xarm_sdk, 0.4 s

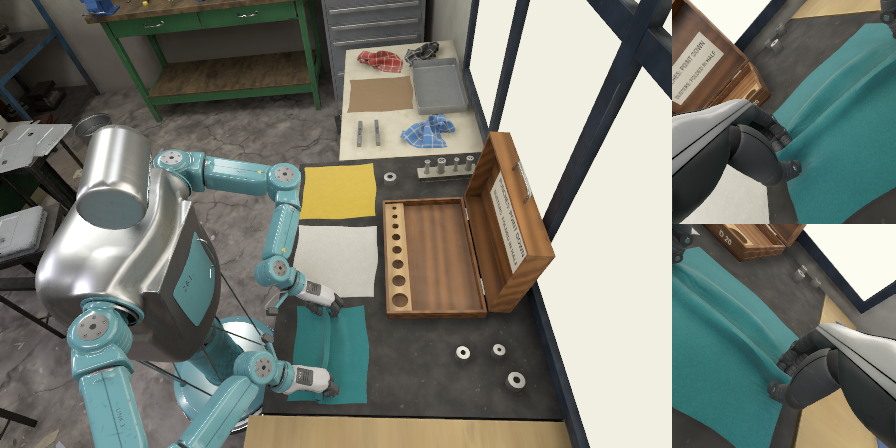R 488 -247 14, 1 0 -100, 100 -1 1, 14, tips 16 32 123, 21 59 123, 4 65 124. L 491 -42 15, 2 0 -100, -100 1 -2, 23, tips 15 -29 124, 21 -67 125, 4 -67 125. Base. Camera 663 -535 1005, -12 63 -77, 99 4 -12
right.set_servo_cartesian([488.2, -247.1, 14.4, 179.4, -0.1, 89.7])
right.set_gripper_position(128)
right.move_thumb(15.8, 32.5, 122.5)
right.move_index(20.8, 59.0, 123.5)
right.move_middle(3.9, 64.9, 124.2)
left.set_servo_cartesian([491.1, -42.1, 14.6, -178.9, -0.2, -90.6])
left.set_gripper_position(203)
left.move_thumb(14.9, -29.0, 123.6)
left.move_index(21.2, -67.2, 124.9)
left.move_middle(4.1, -66.6, 124.8)
base.move(0.0, 0.0, 0.0)

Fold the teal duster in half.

right.set_servo_cartesian([489.5, -246.6, 12.8, 179.2, -0.1, 89.7])
right.set_gripper_position(1)
right.move_thumb(17.1, 50.6, 116.6)
right.move_index(20.3, 47.8, 119.5)
right.move_middle(3.9, 57.4, 122.0)
left.set_servo_cartesian([491.7, -41.3, 12.6, -179.0, -0.1, -90.6])
left.set_gripper_position(10)
left.move_thumb(17.4, -47.6, 118.3)
left.move_index(20.2, -55.0, 121.9)
left.move_middle(3.9, -60.6, 123.3)
base.move(0.2, 0.0, 0.0)
